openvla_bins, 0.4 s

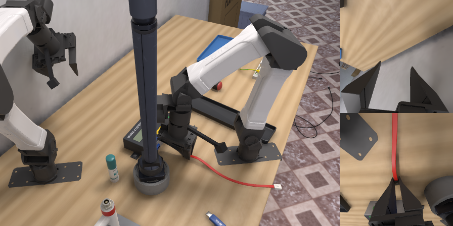R 57 126 897, -6 67 74, -42 65 -63, 13. L -328 -119 928, 9 32 94, -99 16 4, 75. Camera 708, 0 -75 -67

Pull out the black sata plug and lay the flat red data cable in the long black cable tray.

124 111 117 128 125 133 10 128 128 128 128 128 128 255
